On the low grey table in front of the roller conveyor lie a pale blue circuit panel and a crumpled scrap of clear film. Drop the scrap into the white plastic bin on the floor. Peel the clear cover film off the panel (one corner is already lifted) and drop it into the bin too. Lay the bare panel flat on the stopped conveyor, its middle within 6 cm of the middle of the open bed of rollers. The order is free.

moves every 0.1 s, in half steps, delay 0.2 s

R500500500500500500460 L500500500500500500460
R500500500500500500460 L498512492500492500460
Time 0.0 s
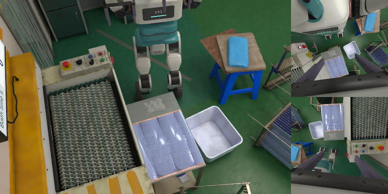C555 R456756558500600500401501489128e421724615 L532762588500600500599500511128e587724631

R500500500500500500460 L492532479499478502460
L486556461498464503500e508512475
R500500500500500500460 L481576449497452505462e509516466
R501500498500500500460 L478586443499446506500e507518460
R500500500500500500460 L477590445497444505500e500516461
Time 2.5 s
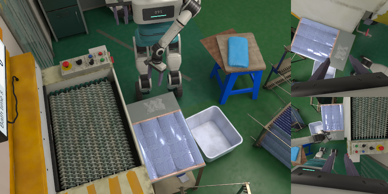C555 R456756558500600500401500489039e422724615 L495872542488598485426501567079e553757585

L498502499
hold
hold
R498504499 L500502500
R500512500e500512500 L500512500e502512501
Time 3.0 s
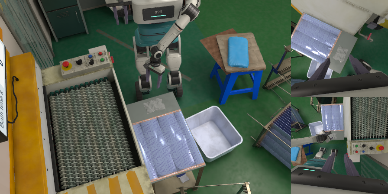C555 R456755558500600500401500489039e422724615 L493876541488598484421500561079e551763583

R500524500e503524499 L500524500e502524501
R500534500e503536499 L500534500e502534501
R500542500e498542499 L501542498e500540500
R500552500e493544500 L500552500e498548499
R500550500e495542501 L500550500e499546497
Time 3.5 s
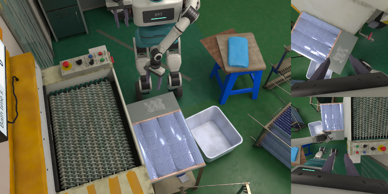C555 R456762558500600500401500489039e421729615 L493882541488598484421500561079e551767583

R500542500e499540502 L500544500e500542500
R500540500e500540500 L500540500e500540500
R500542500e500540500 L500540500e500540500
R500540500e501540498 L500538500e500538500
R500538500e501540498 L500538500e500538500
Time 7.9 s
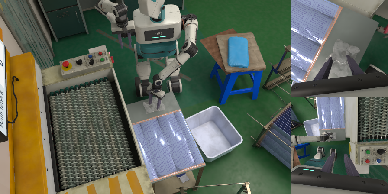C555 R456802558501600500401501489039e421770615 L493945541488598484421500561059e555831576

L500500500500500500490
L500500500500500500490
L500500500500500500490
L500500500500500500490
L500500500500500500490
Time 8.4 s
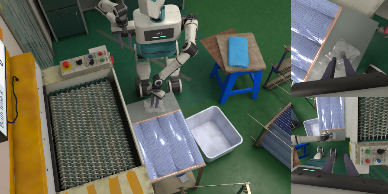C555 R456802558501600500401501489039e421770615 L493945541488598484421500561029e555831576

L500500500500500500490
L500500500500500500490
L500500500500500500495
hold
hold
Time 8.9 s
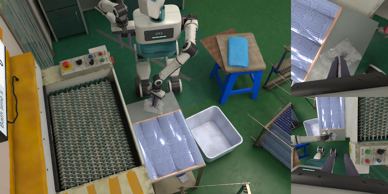C555 R456802558501600500401501489039e421770615 L493945541488598484421500561009e555831576

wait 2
L500484500500500500540e512496500
L500468500500500500540e522494499
L499462497500500500540e529498498
L498468496500500500540e524504498
R500500500 L497480494500500500540
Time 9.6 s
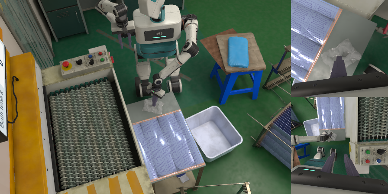C555 R456802558500600500401500489039e421770615 L493941541488598483421500561000e557830576

L496488491500500500540
L494498490500500500527
L494510490
L497522494
L499528495
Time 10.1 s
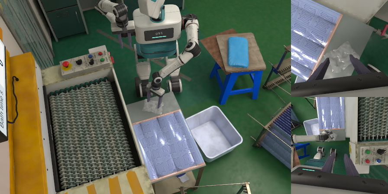C555 R456802558501600500401501489039e421770615 L492936539488598483421500561084e560831575

L499532497
L500530500
L499524502
L500516500e503518499
L500508500
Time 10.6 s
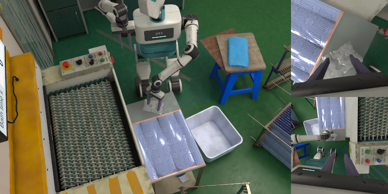C555 R456802558501600500401500489039e421770615 L491943538488598483421500561084e558837575

hold
hold
L501502498500500500490
L501504498500500500490
L500508500500500500490
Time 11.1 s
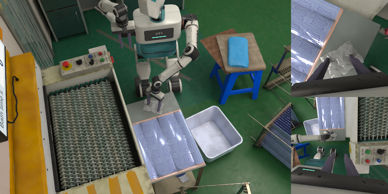C555 R456802558501600500401500489039e421770615 L491946538488598483421500561084e558839575

L500508500500500500490
L502508501500500500490
L502508501500500500490
L502508501500500500490
L502508501501500498490
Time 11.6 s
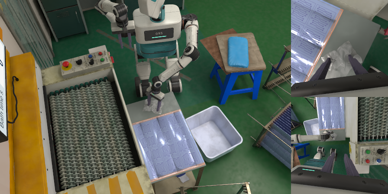C555 R456802558500600500401500489039e421770615 L491946538487598483421500561071e558839575

L502508501501500498490
L502508501500500500490
hold
L501508503500500500490
L501508503501500498490
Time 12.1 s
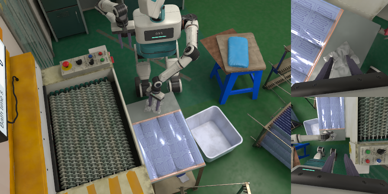C555 R456802558501600500401500489039e421770615 L491946538487598483420500561055e558839575

L502508501501500498490
L502508501500500500490
L502508501500500500490
L502508501501500498490
L501508503501500498490
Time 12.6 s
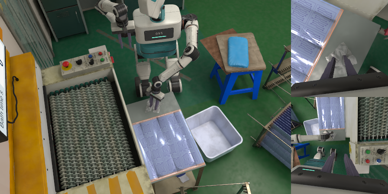C555 R456802558501600500401500489039e421770615 L491946538487598483420500561026e558839575

L501508503500500500490
L501508503500500500493
L502508501500500500493
L502508501500500500495
hold
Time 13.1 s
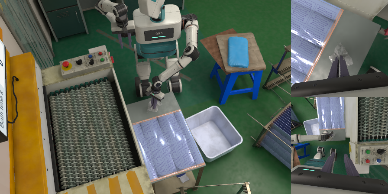C555 R456802558500600500401500489039e421770615 L491946538487598483420500560006e558839575

hold
hold
hold
hold
L505480503500498500500
L513456505500494500500
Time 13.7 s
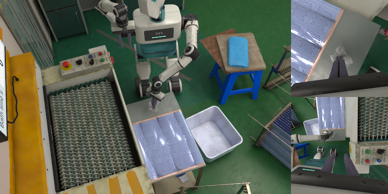C555 R456802558500600500401500489039e421770615 L491946538487598483420500560002e558839575

L530432508501490503500
L549422511501488503500
L570428507501488503500
L585442506501488503500
L596458503501486503500
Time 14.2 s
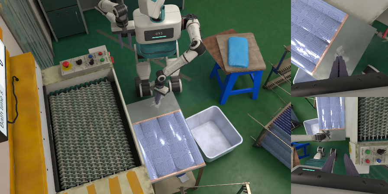C555 R456802558501600500401501489039e421770615 L500930540487597481416499554002e567828576

L601472501502486501500e584468531
L606484502502488501500e582476534
L607490500499488502500e586490539
L608494498499486502500e595514544
L605500499501486503500e592522549
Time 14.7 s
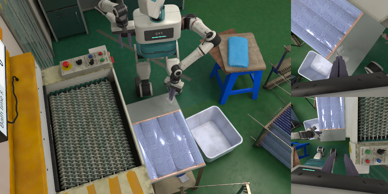C555 R456802558501600500401501489039e421770615 L527921540486597480410497544002e590818583

L605502499501488503500e589532554
L608500498499488502500e583528560
L608500498499486502500e568524558
L606502497501486503500e565530564
L606504497501486503500e558532564
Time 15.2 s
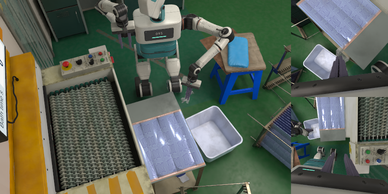C555 R456802558501600500401501489039e421770615 L556921540486596477406494532002e615823598

L607508500499486502500e544520559
L605516499499486502500
L602526497499488502500
L596544498499488502500
L589556499499486502500e518538529
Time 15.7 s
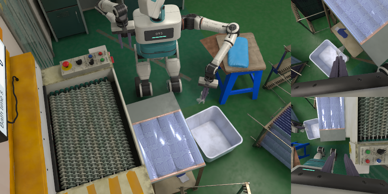C555 R456802558501600500401501489039e421770615 L585924539486596475402491520002e630830614

L576570501499486502500e512544519
L564582501499486502500e502538504
L548592501499486502500e494534490
L535598500499488502500e489536480
L523602500498486503500
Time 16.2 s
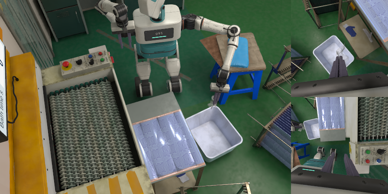C555 R456802558501600500401501489039e421770615 L606942539487596473401489508002e634840620

L516604500498486503500
L509604501497486501500
L506604501497488501500
L506606501499488502500
L507606500498486503500
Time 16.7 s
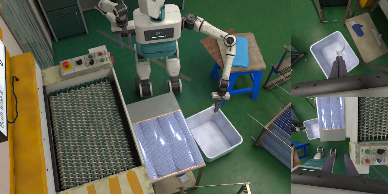C555 R456802558501600500401501489039e421770615 L611970539488595471401486496002e629853614

L505604499498486503500
L505602499499488502500
L505588499499490502500
L504568500497490501500
L503536502498494499500
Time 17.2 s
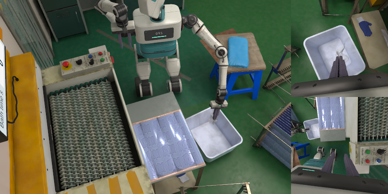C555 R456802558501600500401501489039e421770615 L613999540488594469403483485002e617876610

L502512501
L501500498
hold
hold
hold
L500500500500500500540
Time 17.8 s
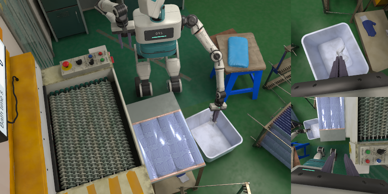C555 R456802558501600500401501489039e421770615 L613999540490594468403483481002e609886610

L500500500500500500540
L500500500500500500540
L500500500500500500540
L500500500500500500540
L500500500500500500540
L500500500500500500540
L500500500500500500540
L500500500500500500540
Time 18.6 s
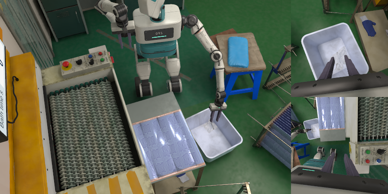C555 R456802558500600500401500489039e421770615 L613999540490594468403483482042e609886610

L500500500500500500529
hold
hold
hold
hold
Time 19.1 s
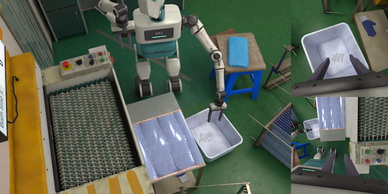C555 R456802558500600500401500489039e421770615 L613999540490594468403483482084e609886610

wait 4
L499486497
L495462497500504500500
L490434497499510497500
L486412496499512497500
L483400497499512497500e552398494
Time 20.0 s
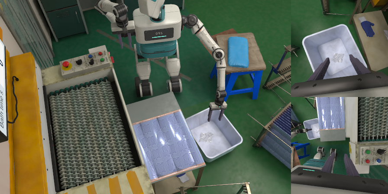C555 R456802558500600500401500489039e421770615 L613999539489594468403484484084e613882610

L482396499499514497500e544404500
L482394499499514497500e540424519
L482394494499514497500e536438530
L477396491499514497500
L471396490499514497500
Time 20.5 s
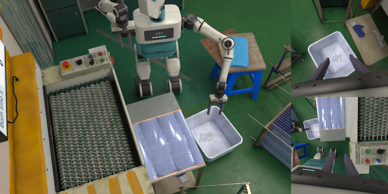C555 R456802558500600500401500489039e421770615 L608972538489594468401487496084e626857611

L463400488499514497500
L454406487500514496500
L443416483500514496500
L432424478499514497500
L419436476499514497500e479470465
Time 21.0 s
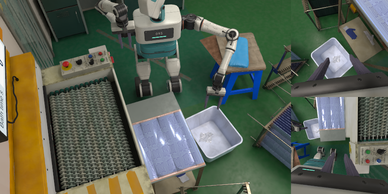C555 R456802558500600500401500489039e421770614 L600948536488594468401490508084e632844616

L411450473499514497500e470472452
L406464470498514496500
L402476470498514496500
L397484470499514497500
L398494468499514497500
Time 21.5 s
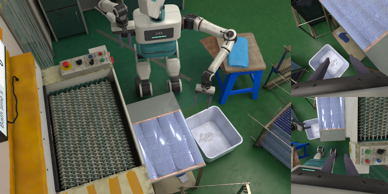C555 R456802558500600500401500489039e421770615 L575931528487594468403495522084e625837606

L398502468498514496500e433498437
L400506469498514496500e429500442
L398508468497514498500e426506448
L400514469497514498500
L404524467499510497500
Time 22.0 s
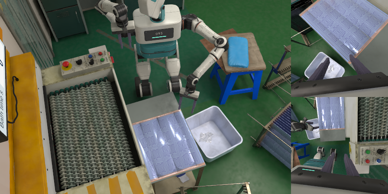C555 R456802558500600500401500489039e421770615 L547930520487594469406498535084e608836589

L407534464498506499500
L423542469
L450546475
L473542482
L487530490
